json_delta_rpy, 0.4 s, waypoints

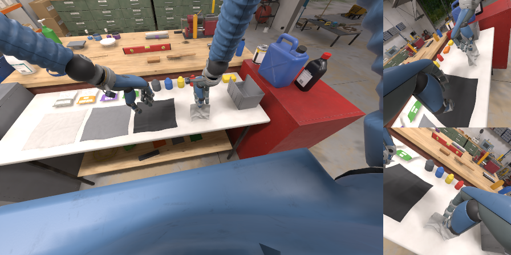R 643 -172 924, -15 0 -99, 99 0 -15, 0, tips 28 69 195, 37 93 200, 7 87 197, -22 86 193. L 640 149 970, 1 0 -100, -71 71 -1, 43, tips 27 -41 198, 37 -109 200, 7 -109 200, -22 -110 194. Camera 93 -13 1474, 57 -11 -81, -19 -98 0

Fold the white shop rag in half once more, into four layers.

{"right": {"position": {"x": 68.6, "y": 0.7, "z": -25.5}, "rotation": {"roll": -0.1, "pitch": 13.5, "yaw": 0.0}, "thumb": {"thumb_x": 1.0, "thumb_y": 14.7, "thumb_z": -5.4}, "index": {"index_x": -0.9, "index_y": -16.7, "index_z": -6.0}, "middle": {"middle_x": 0.5, "middle_y": -1.7, "middle_z": -1.2}}, "left": {"position": {"x": -1.0, "y": 0.3, "z": 0.5}, "thumb": {"thumb_x": 0.3, "thumb_y": -0.1, "thumb_z": 0.0}, "index": {"index_x": 0.0, "index_y": -0.2, "index_z": 0.0}, "middle": {"middle_x": 0.0, "middle_y": -0.5, "middle_z": 0.0}, "ring": {"ring_x": 0.0, "ring_y": -0.4, "ring_z": 0.0}}}
